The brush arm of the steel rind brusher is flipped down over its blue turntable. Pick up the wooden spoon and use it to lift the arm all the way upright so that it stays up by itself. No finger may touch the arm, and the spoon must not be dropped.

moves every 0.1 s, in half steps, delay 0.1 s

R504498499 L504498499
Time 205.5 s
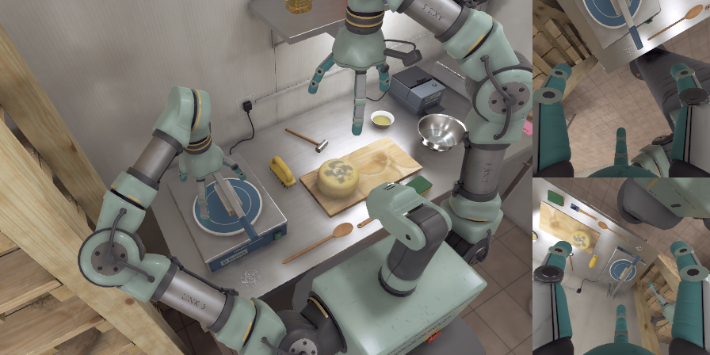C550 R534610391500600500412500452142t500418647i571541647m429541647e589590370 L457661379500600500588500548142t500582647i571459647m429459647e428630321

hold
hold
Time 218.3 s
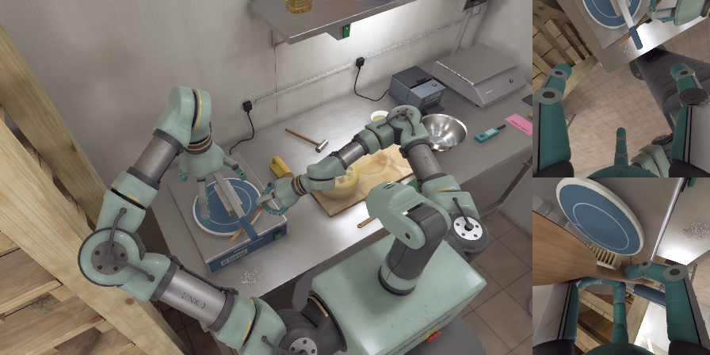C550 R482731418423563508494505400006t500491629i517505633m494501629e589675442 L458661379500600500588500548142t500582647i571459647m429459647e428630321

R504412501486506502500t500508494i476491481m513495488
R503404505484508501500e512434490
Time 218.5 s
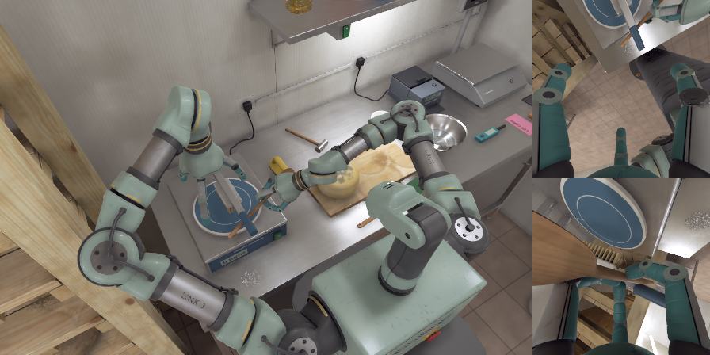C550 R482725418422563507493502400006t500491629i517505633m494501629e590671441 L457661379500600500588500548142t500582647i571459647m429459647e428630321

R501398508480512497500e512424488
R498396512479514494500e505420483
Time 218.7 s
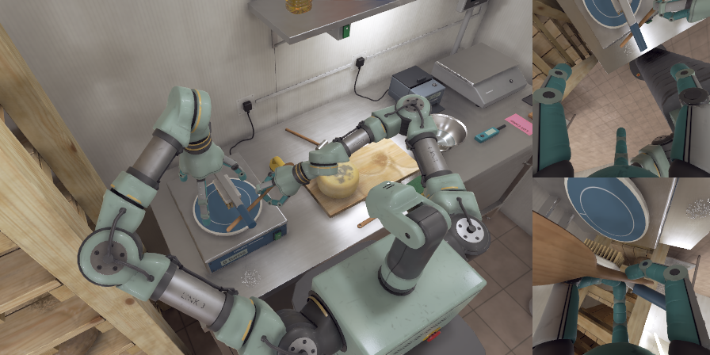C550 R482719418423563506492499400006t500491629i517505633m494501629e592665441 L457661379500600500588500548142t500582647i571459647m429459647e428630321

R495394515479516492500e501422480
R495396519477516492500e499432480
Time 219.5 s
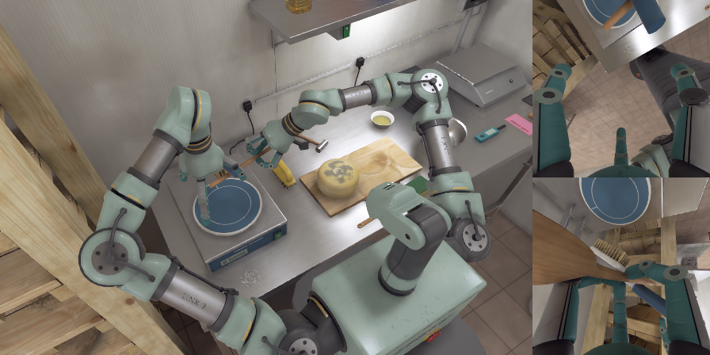C550 R479682426432573504469476408006t500491629i517505633m494501629e589640433 L457661379500600500588500548142t500582647i571459647m429459647e428630321

R479412541483528491500
R478414545485528493500
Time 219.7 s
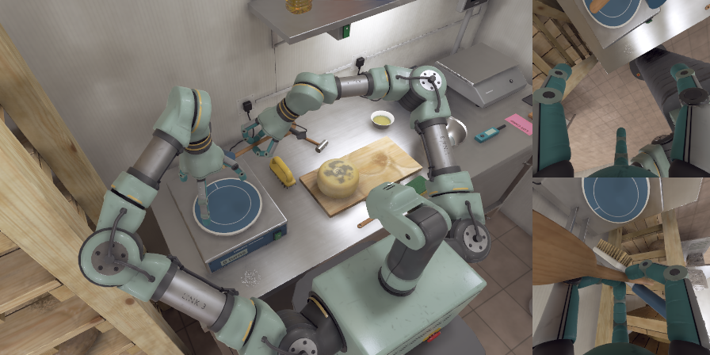C550 R478674430435576504461471412006t500491629i517505633m494501629e586636430 L457661379500600500588500548142t500582647i571459647m429459647e428630321

R487418553485528495500
R502426563486528498500
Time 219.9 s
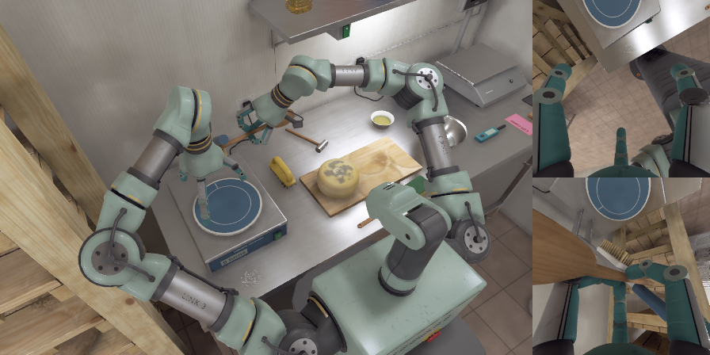C550 R476668433437578505455469416006t500491629i517505633m494501629e582632427 L457661379500600500588500548142t500582647i571459647m429459647e428630321

R518432574490528500500
R525440579491528503500
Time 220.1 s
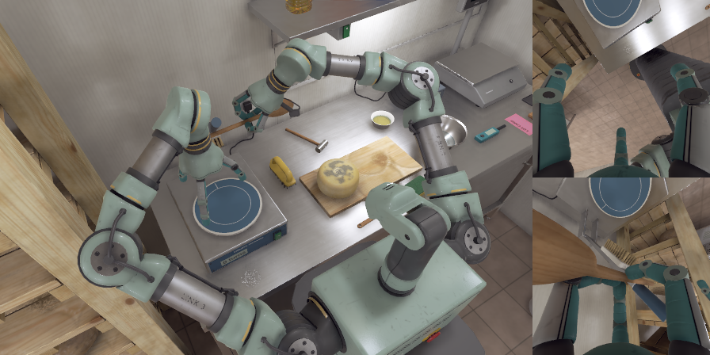C550 R475659439439579507446465423006t500491629i517505633m494501629e578630425 L457661378500600500588500548142t500582647i571459647m429459647e428630321

R513446581491528505500
R491452578492530509500
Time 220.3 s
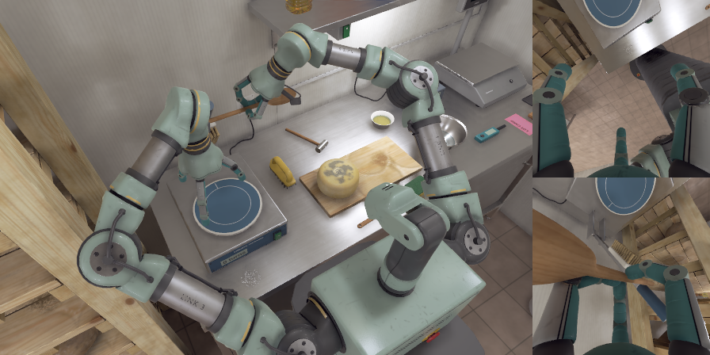C550 R476654446440580509440463429006t500491629i517505633m494501629e578628424 L457661378500600500588500548142t500582647i571459647m429459647e428630321

R467462574494532511500
R453472573497532516500 L500498498
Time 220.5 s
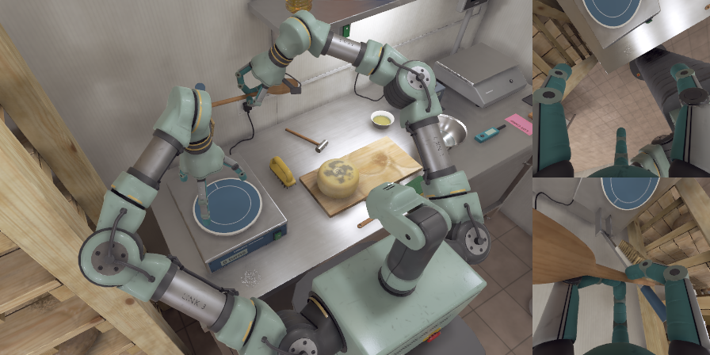C550 R477650452440579511436461433006t500491629i517505633m494501629e574628422 L458661379500600500588500548142t500582647i571459647m429459647e428630321

R446484570503530519500
R444494566510528522500
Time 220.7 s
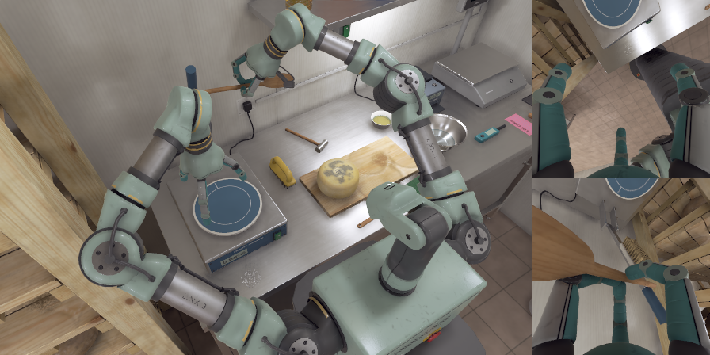C550 R472647460438577517431457442006t500491629i517505633m494501629e567629420 L458661379500600500588500548142t500582647i571459647m429459647e428630321

R448504558517526521500
R452508555521522520500
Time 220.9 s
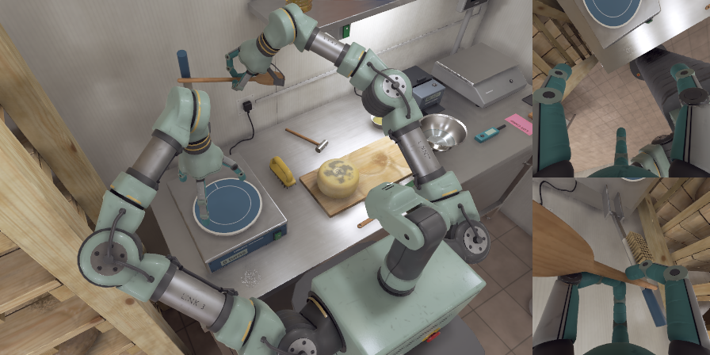C550 R466646467435572524429454447006t500491629i517505633m494501629e561631419 L457661379500600500588500548142t500582647i571459647m429459647e428630321

R457512550523520518500
R461514548526518516500
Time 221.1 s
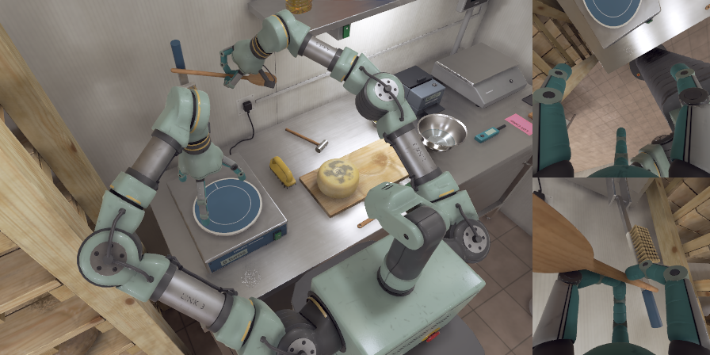C550 R461647472433567533428453449006t500491629i516506633m494501629e558633419 L457661379500600500588500548142t500582647i571459647m429459647e428630321

R464516545528516513500
R466516543531516511500
